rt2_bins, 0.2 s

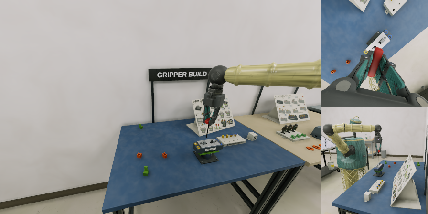R 638 -284 272, -1 0 -100, -78 -63 0, 19. Base. Camera 143 -4 560, 92 -3 -39, -3 -100 0

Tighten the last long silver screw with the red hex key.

0 127 134 128 128 128 209 255 128 128 128
